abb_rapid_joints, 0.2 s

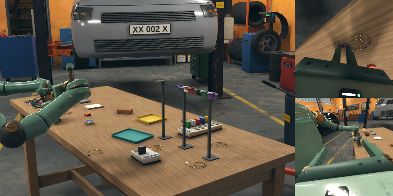R joints 59 30 -39 88 -74 96 -101, 454 -55 296, -38 92 -7, 91 39 13, 110. L joints 13 59 -11 105 88 -87 15, 458 408 15, 32 -15 -94, 48 88 2, 17. Torso joints 334. Base. Camera 421 -1620 595, 25 94 -23, 96 -27 -2
T_ROB_R: MoveAbsJ [59.3,30.2,-39.0,88.2,-74.5,95.9,-101.3], vmax, fine, tool0;
T_ROB_R: g_MoveTo 110.0;
T_ROB_L: MoveAbsJ [13.0,59.4,-11.0,104.9,87.7,-87.4,14.7], vmax, fine, tool0;
T_ROB_L: g_MoveTo 16.6;
Set_torso [334.0];
Set_base [0.0,0.0,0.0];

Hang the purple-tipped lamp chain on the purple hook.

T_ROB_R: MoveAbsJ [59.3,30.2,-39.0,88.3,-74.5,95.9,-101.2], vmax, fine, tool0;
T_ROB_L: MoveAbsJ [12.4,59.6,-10.7,105.1,87.7,-87.1,14.5], vmax, fine, tool0;
T_ROB_L: g_MoveTo 2.5;
Set_base [-0.1,0.0,0.0];
